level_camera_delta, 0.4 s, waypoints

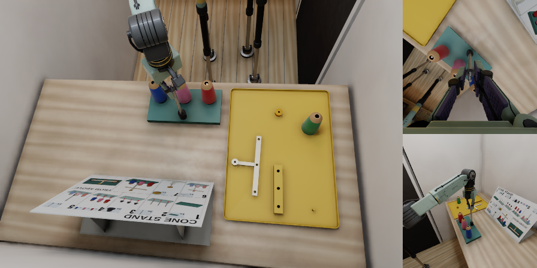R -163 716 421, -1 100 0, -79 0 -61, 16. Base. Camera 938, -10 93 36, 99 11 0

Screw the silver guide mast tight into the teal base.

R499500501500501500512 B500500500
